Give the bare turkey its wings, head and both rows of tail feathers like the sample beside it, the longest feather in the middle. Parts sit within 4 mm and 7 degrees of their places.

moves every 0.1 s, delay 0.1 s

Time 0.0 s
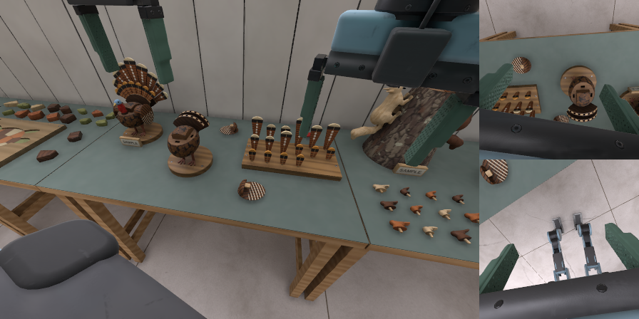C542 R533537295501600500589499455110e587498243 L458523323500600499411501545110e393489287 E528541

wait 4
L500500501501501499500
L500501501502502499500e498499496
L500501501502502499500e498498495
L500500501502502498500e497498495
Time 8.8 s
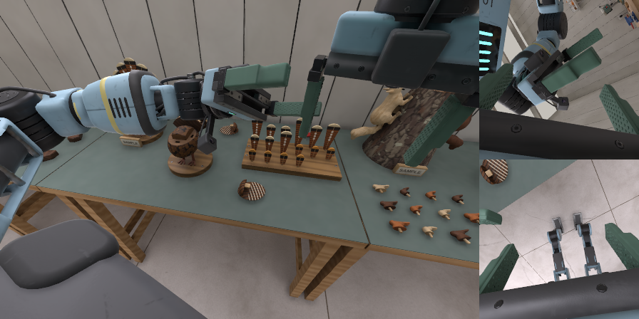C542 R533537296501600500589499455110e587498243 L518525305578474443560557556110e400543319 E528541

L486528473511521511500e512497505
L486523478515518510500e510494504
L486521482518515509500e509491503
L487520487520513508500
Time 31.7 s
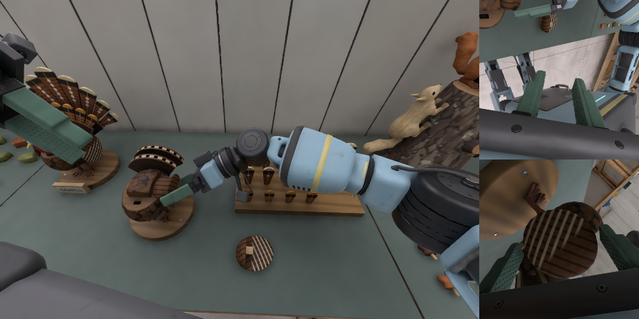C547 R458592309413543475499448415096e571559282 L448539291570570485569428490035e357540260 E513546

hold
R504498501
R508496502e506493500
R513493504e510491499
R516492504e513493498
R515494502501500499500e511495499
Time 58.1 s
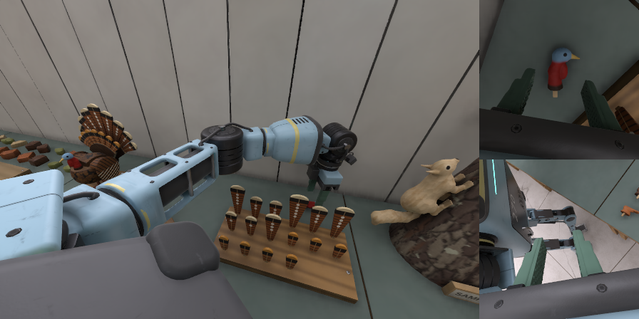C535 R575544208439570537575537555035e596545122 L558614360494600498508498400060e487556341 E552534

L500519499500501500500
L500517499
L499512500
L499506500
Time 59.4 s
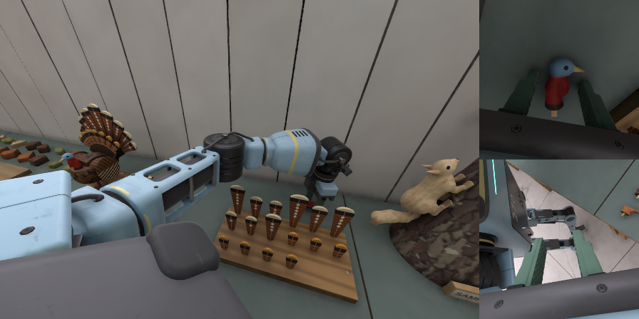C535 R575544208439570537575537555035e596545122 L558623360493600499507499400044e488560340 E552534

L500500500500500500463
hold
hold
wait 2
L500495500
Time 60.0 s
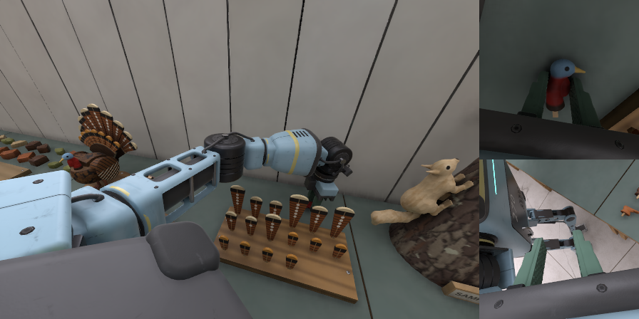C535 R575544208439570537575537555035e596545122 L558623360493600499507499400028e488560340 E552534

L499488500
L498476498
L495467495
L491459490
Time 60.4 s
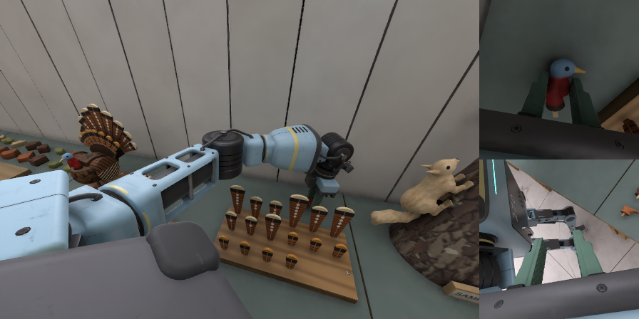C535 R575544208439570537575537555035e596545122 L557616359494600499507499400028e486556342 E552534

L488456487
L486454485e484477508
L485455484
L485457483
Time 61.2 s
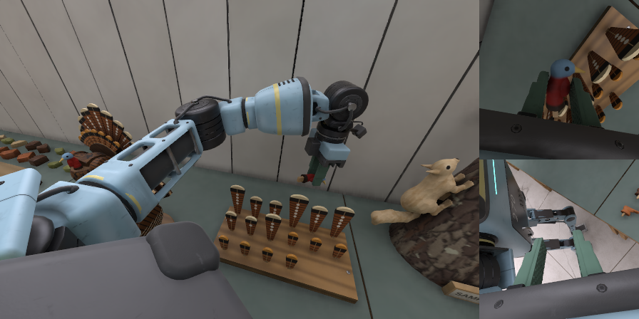C535 R575544208439570537575537555035e596545122 L548583348494600499508499400028e475541346 E552534

L495487494e497487499
L497492497e498488499
L499497499e500492499
L500499500
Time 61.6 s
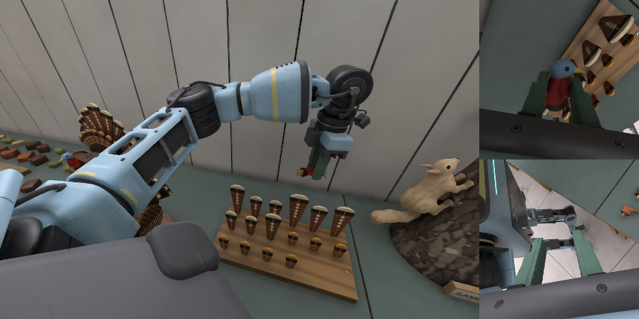C535 R575544208439570537575537555035e596545122 L545576345494600498508499400028e473534346 E552534

hold
hold
hold
B498503504
B495507512
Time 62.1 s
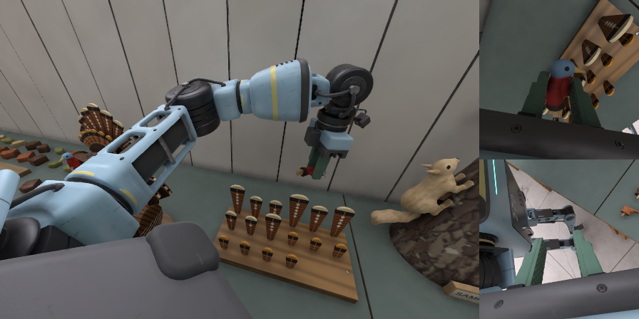C535 R575544208439570537575537555035e596545122 L545575345494600498508499400028e473533346 E552534

B490512521
B486518529
B483522536
B480526543
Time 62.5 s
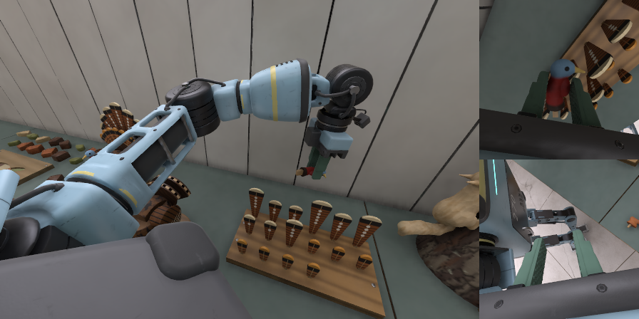C535 R575544208439570537575537555035e596545120 L545575345494600498508499400028e476534345 E552534

B478529549
B475531554
B473533557
B472534559
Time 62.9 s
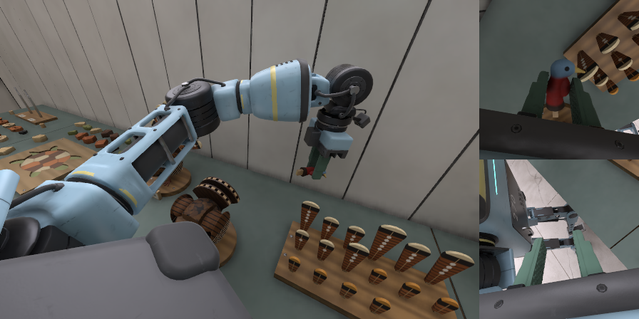C535 R575544208439570537575537555035e597545119 L545576345494600498508499400028e478533345 E552534

B472535560
B472535560
B473534558
B474532555
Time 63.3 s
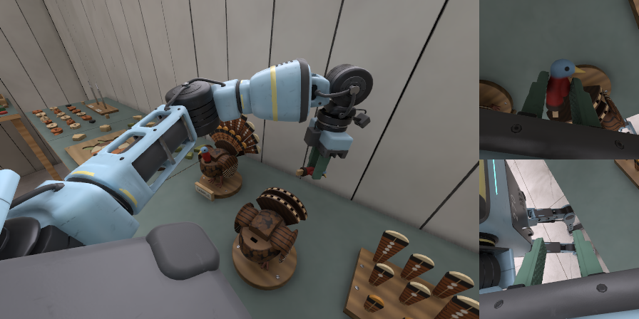C535 R575544208439570537575537555035e597545119 L545576345494600498508499400028e478534345 E552534

B476530552
B478528547
B481524540
B485520533
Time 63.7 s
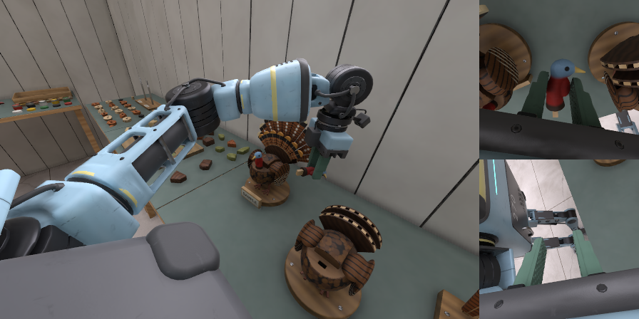C535 R575544208439570537575537555035e597545122 L545575345494600498508499400028e473534345 E552534

B489515526
B492510518
B496505509
hold
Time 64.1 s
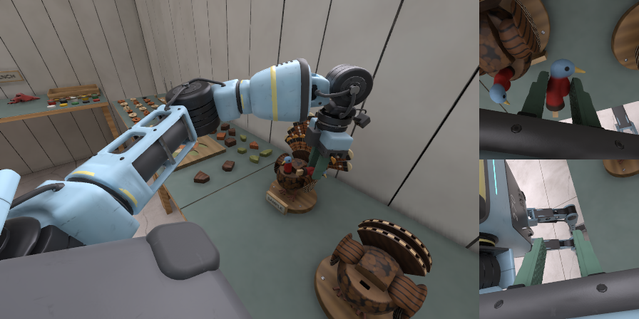C535 R575544208439570537575537555035e597545121 L545575345494600498508499400028e474534346 E552534

hold
hold
hold
hold
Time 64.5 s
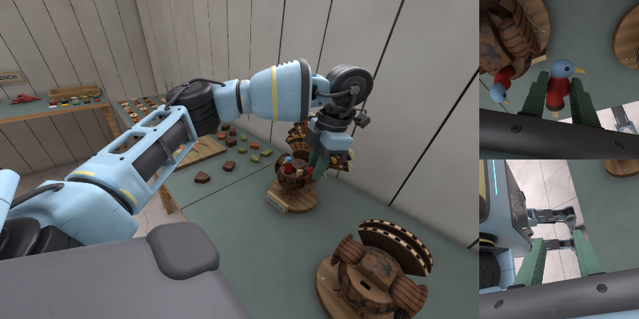C535 R575544208439570537575537555035e596545122 L545575345494600498508499400028e473534346 E552534

hold
hold
L500500496498501498500
L500500491495502496500
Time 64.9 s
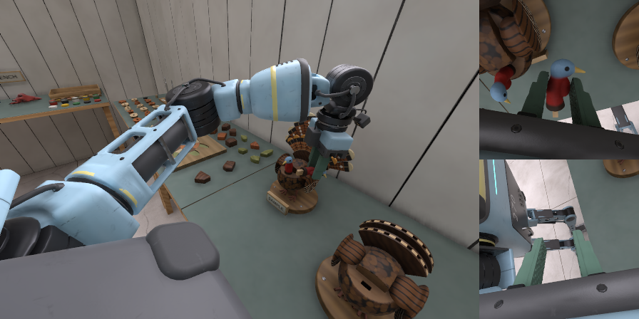C535 R575544208439570537575537555035e596545122 L545575344494600498508498400028e473534346 E552534

L501500483491504493500
L503500475487507489500
L503500468483511485500
L502500462480515481500
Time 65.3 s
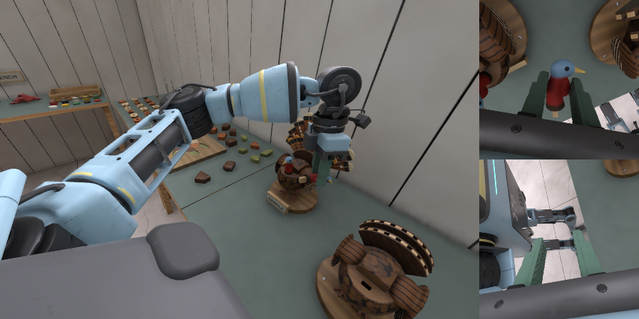C535 R575544208439570537575537555035e596545122 L547575334510597480495480402028e466538348 E552534

L502499460481518477500
L503498460483520475500
L503497463486522473500
L502496464488522471500
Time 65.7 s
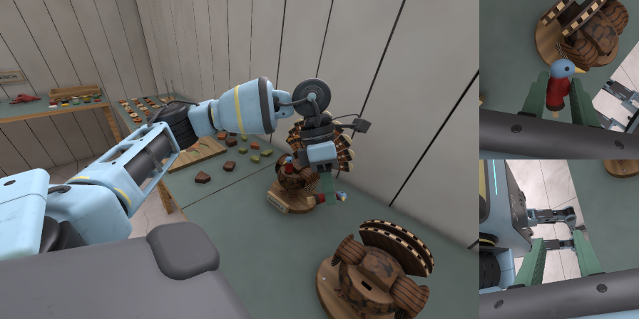C535 R575544208439570537575537555035e596545122 L548574319531584455463467413028e458546350 E552534

L502496465490520470500e478521501
L502496465491518469500e482523499
L501495465492515468500e482528497
L501494465491513467500e483529496
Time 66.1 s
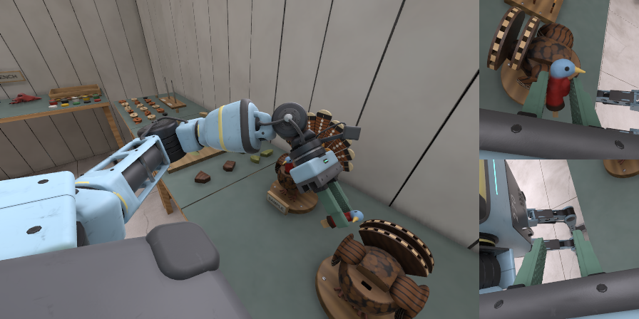C535 R575544208439570537575537555035e596545122 L549572303551554433426487434028e447560350 E552534

L501494464490510467500
L501493465489506469500
L501494469489503474500
L501498473489501478500
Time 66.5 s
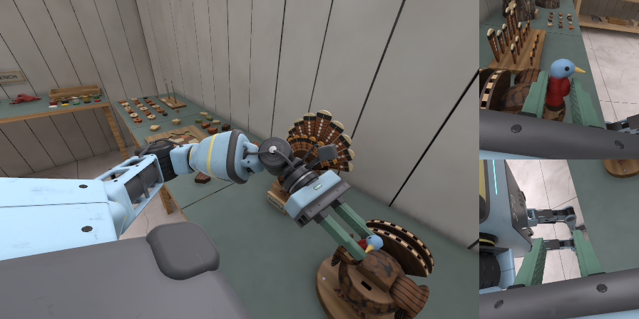C535 R575544208439570537575537555035e596545122 L550570288561519423421514441028e443574347 E552534

L502504480490500483500
L503509488493500488500
L503511495496500494500
L503511499
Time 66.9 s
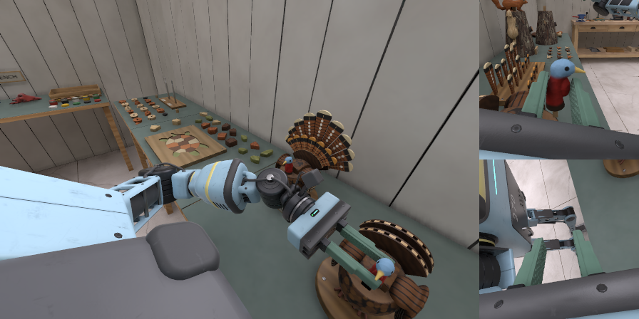C535 R575544208439570537575537555035e596545122 L551574283563500422424522439028e443587341 E552534

L502508500
hold
hold
hold
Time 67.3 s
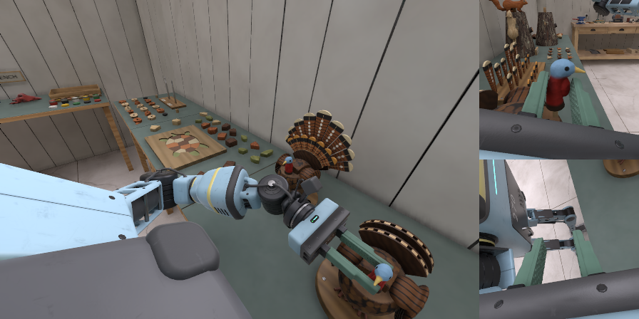C535 R575544208439570537575537555035e596545122 L552576283563500422424522439028e443588341 E552534

L501501502
L502502503
L502503504500499500500
L503503504
L502503504501499500500
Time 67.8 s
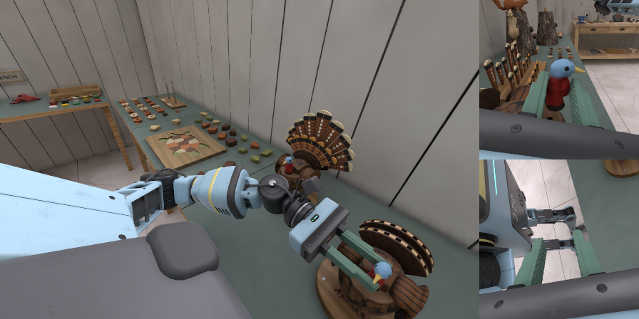C535 R575544208439570537575537555035e596545122 L553577284563500423425522438028e443588340 E552534

hold
hold
L501500500
hold
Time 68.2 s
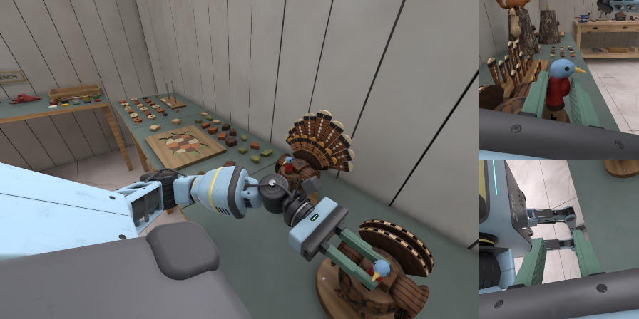C535 R575544208439570537575537555035e596545122 L553577285564501423425523438028e443588340 E552534

L500500500
hold
L501502500
L502505500499499500500
L502506500
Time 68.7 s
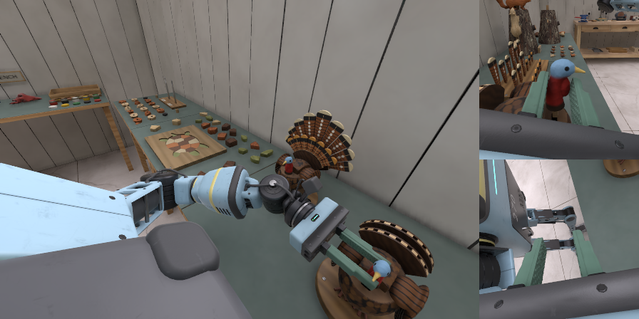C535 R575544208439570537575537555035e596545122 L553578285564501423425523438028e443588340 E552534

L501504501
L500503501
L500504500
hold
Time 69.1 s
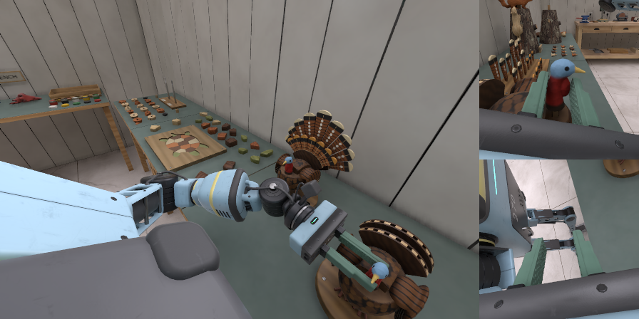C535 R575544208439570537575537555035e596545122 L554580285565500424426522437028e443590340 E552534

hold
hold
L500504500
L500507500
L500507500
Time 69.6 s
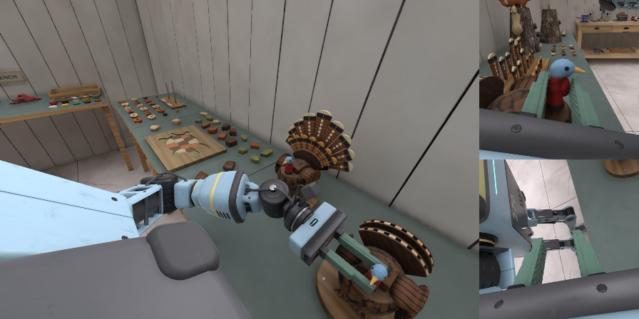C535 R575544208439570537575537555035e596545122 L554581285565500424426522437028e443590339 E552534

L500504500500500500510
L500502500
hold
hold
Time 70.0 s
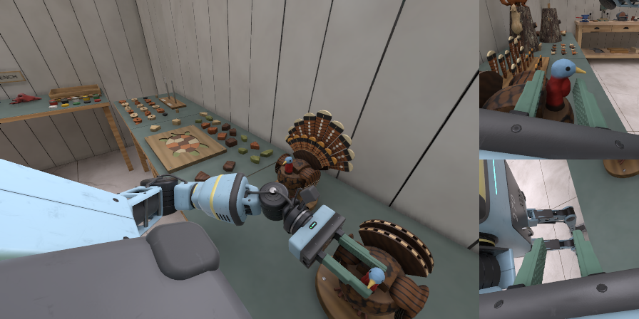C535 R575544208439570537575537555035e596545122 L554583285565500424426522437038e443592339 E552534

hold
hold
hold
L496499505
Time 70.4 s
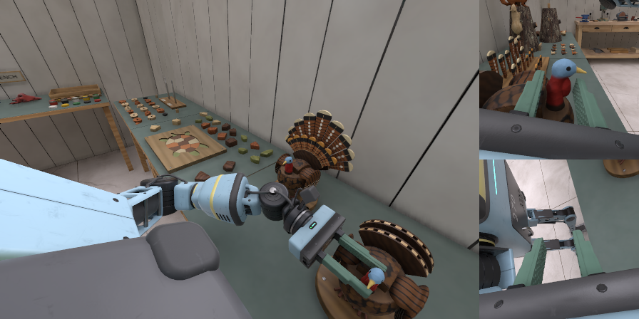C535 R575544208439570537575537555035e596545122 L554583285565500424426522437038e443592339 E552534

L492497510
L487495514501500500500
L484492515501500502500
L479487515502500507500
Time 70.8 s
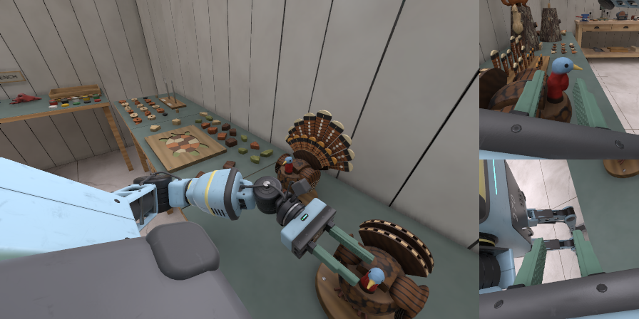C535 R575544208439570537575537555035e596545122 L549581290565501424425522437038e439590339 E552534

L475483513503500513500
L472481511503499517500
L473481510502498518500
L475482509500498519500
